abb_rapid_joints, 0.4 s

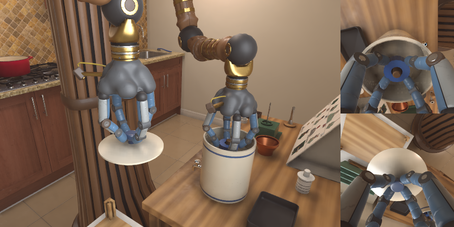R joints 46 83 -131 116 62 -59 -9, 502 -205 276, 0 0 -100, 0 100 0, 24, tips 0 -20 178, 21 2 178, 0 23 179, -23 2 179. L joints 33 13 -59 91 11 -98 74, 580 96 177, -1 0 -100, -68 -73 0, 52, tips 0 35 178, 37 0 178, 1 -36 178, -35 -1 178. Torso joints 749. Base. Camera 951 -454 545, -71 59 -39, 64 77 1
T_ROB_R: MoveAbsJ [46.1,82.6,-130.6,116.4,61.8,-58.5,-8.8], vmax, fine, tool0;
T_ROB_R: g_MoveTo 24.0;
T_ROB_R: Set_thumb [0.0,-20.2,177.7];
T_ROB_R: Set_index [20.8,1.5,177.9];
T_ROB_R: Set_middle [0.1,23.4,178.9];
T_ROB_R: Set_ring [-23.2,1.7,178.6];
T_ROB_L: MoveAbsJ [32.9,13.2,-58.9,91.1,11.4,-97.8,74.2], vmax, fine, tool0;
T_ROB_L: g_MoveTo 52.1;
T_ROB_L: Set_thumb [0.0,35.5,178.5];
T_ROB_L: Set_index [37.0,0.0,178.5];
T_ROB_L: Set_middle [0.9,-36.2,178.2];
T_ROB_L: Set_ring [-34.8,-1.1,177.9];
Set_torso [749.4];
Set_base [0.0,0.0,0.0];

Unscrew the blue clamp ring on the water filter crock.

T_ROB_R: MoveAbsJ [46.1,82.7,-130.6,116.5,61.8,-58.5,-8.8], vmax, fine, tool0;
T_ROB_R: g_MoveTo 9.4;
T_ROB_R: Set_thumb [2.0,2.9,163.6];
T_ROB_R: Set_index [-3.2,2.5,164.9];
T_ROB_R: Set_middle [-3.7,-7.9,159.6];
T_ROB_R: Set_ring [8.8,1.0,157.7];
T_ROB_L: MoveAbsJ [27.3,11.5,-51.4,91.2,8.9,-98.3,114.4], vmax, fine, tool0;
T_ROB_L: g_MoveTo 50.5;
T_ROB_L: Set_thumb [0.0,36.7,178.5];
T_ROB_L: Set_index [37.7,-0.2,179.0];
T_ROB_L: Set_middle [1.2,-36.9,178.3];
T_ROB_L: Set_ring [-35.5,-0.9,178.4];
Set_base [0.1,0.0,0.0];
